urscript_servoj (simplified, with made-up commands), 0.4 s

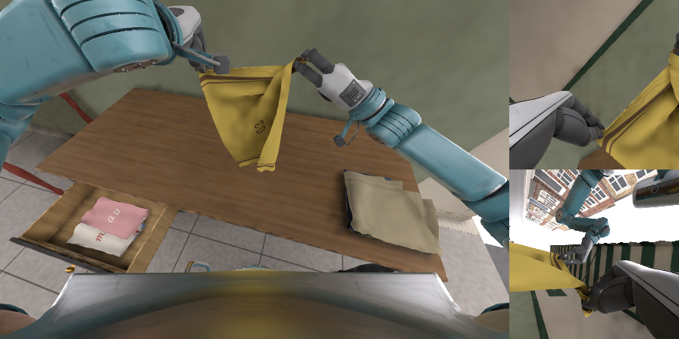R joints 43 53 -44 117 19 19 -7, 492 -98 1280, 83 56 8, -47 61 64, 0, tips 18 42 125, 22 53 126, 3 44 122. L joints 92 34 -66 129 34 -104 76, 491 108 1277, 50 0 -87, -87 0 -50, 0, tips 15 -44 124, 22 -50 126, 4 -46 125. Torso joints 396. Base. Head 0 55. Camera 114 0 1441, 57 0 -82, 0 -100 0
right: servoj([0.7504, 0.9168, -0.7663, 2.0412, 0.3373, 0.3394, -0.1242])
right: rq_move(255)
right: set_thumb([0.018, 0.042, 0.125])
right: set_index([0.022, 0.053, 0.126])
right: set_middle([0.003, 0.044, 0.122])
left: servoj([1.6144, 0.5879, -1.1596, 2.2560, 0.5966, -1.8146, 1.3235])
left: rq_move(255)
left: set_thumb([0.015, -0.044, 0.124])
left: set_index([0.022, -0.050, 0.126])
left: set_middle([0.004, -0.046, 0.125])
set_torso([0.396])
set_base([0.000, 0.000, 0.0000])
set_head([-0.0013, 0.9595])

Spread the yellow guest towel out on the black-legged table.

right: servoj([0.7567, 0.9146, -0.7722, 2.0341, 0.3355, 0.3404, -0.1213])
right: set_thumb([0.021, 0.082, 0.103])
right: set_index([0.017, 0.022, 0.110])
right: set_middle([0.005, 0.038, 0.118])
left: servoj([1.6122, 0.5914, -1.1605, 2.2505, 0.5956, -1.8073, 1.3184])
left: set_thumb([0.020, -0.079, 0.104])
left: set_index([0.018, -0.023, 0.111])
left: set_middle([0.005, -0.034, 0.118])
set_base([-0.085, -0.035, -0.0002])
